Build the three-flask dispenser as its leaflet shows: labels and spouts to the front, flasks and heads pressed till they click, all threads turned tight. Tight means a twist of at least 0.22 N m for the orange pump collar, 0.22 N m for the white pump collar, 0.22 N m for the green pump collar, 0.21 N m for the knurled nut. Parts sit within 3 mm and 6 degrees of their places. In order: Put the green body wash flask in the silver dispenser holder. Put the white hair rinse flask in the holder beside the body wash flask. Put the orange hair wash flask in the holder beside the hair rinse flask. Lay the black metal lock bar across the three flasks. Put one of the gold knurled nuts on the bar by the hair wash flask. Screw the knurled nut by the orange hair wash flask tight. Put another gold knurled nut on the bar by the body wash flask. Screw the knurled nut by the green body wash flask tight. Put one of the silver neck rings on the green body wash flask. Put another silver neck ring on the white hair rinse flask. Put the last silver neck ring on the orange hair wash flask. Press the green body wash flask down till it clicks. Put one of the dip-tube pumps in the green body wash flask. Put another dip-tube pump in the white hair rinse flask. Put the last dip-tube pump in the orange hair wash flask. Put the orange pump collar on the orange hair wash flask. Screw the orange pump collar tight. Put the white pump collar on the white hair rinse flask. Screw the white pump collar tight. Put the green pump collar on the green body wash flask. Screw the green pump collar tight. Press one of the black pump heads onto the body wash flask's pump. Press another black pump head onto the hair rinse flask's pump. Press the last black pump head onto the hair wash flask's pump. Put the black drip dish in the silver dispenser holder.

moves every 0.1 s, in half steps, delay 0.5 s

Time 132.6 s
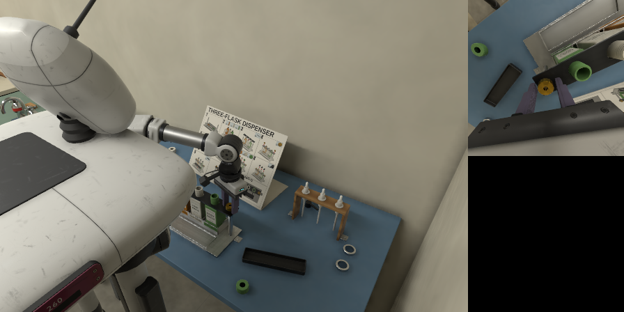C533 R495682445499600500430500571037e407614459

R500500500501402502500e502482495
R500500500501418502500e502508504
R500500500500450500500
R501500502502480499492
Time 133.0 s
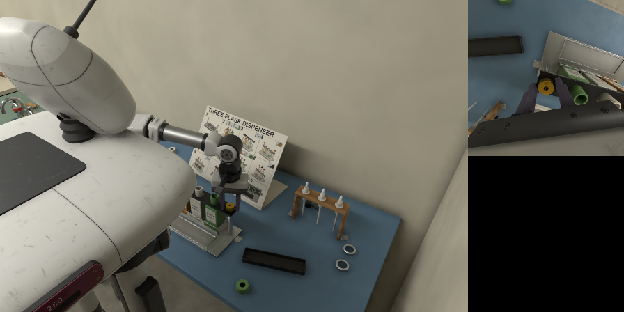C533 R495682445500600500400500500037e407614459

hold
R500500500500502500492
Re499508503
hold
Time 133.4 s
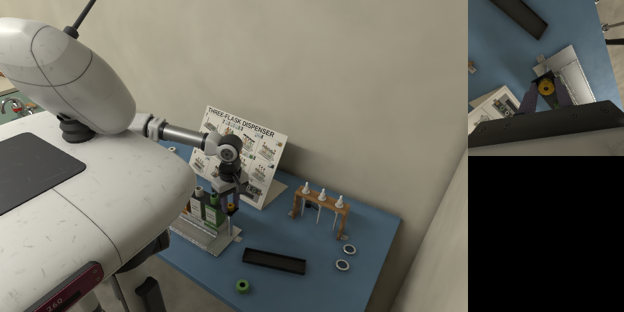C533 R495682445499600499423499437030e407613458

R500500500500500500500
hold
hold
R500500500500508500500
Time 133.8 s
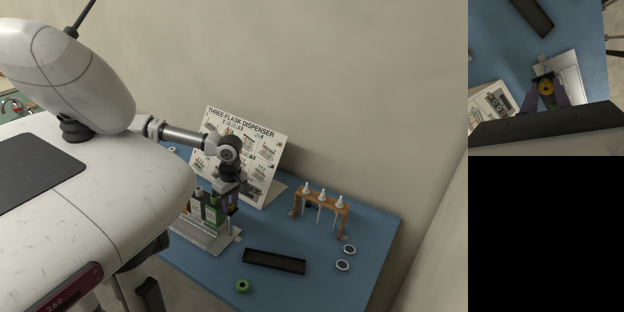C533 R495682445500600500429499430029e406614458

R500500500500522500500
R500500500500548500500
R500500500500572500500
R500500500500592500500
R500500500500604500500e501542513
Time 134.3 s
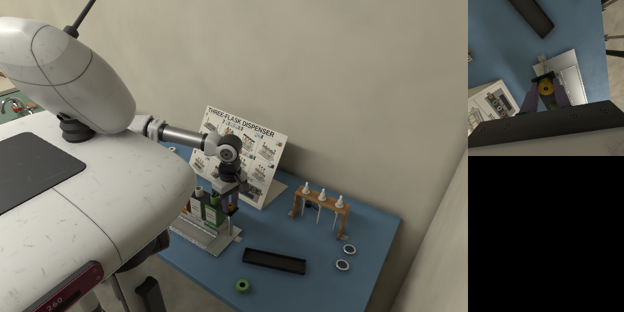C533 R495682445500600499428499430029e406615459

R500500500498612501500
R501500502498612501500
R501500502498612501500
R501500502500612500500
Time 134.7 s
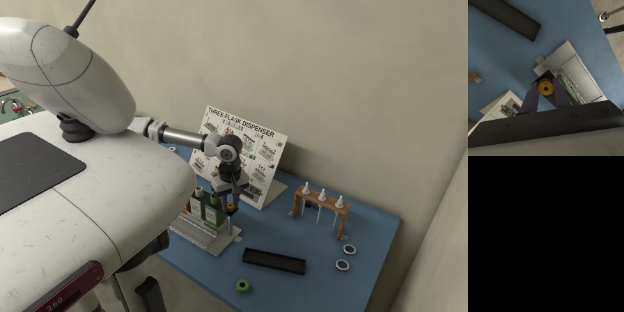C533 R495682445500600500407500462029e406617460

R503500501500612500500e504536509
R503500501499612498500
R503500501499612498500
R501500502500614500500
